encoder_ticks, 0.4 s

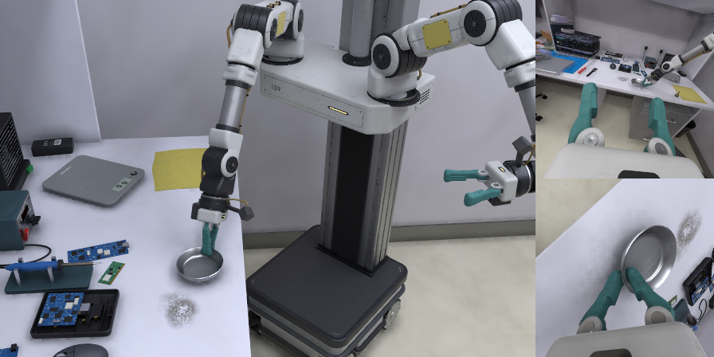R joints -26 68 -4 76 26 7 67, 585 51 24, 45 20 -87, 80 35 49, 3. L joints 71 51 0 91 -110 -100 -149, 352 484 264, 76 -65 -7, -65 -76 -7, 72. Torso joints 658. Camera 1246 774 862, -64 -53 -56, -65 76 1
1747,2825,1998,2911,2347,2126,2808,3,2858,2623,2044,3083,800,906,357,72,658

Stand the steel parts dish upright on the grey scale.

1741,2767,1986,2963,2355,2128,2818,0,2858,2623,2044,3084,800,906,357,72,658
